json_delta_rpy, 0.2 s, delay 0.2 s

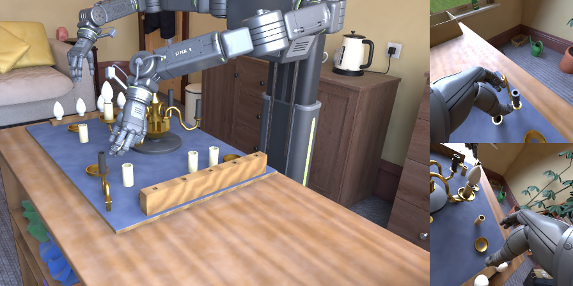R 532 -384 197, 0 1 -100, 85 53 1, 73, tips 12 -3 105, 20 82 106, 5 82 105, -8 34 56, -18 32 50. L 682 57 139, 38 -37 -85, -37 -90 23, 36, tips 13 -15 105, 20 -64 106, 5 -64 105, -8 -34 56, -18 -33 50. Base. Camera 1094 820 521, -64 -65 -40, -73 69 4

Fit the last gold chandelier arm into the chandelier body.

{"right": {"position": {"x": 0.0, "y": -0.7, "z": -0.2}, "grip": 0.91}}
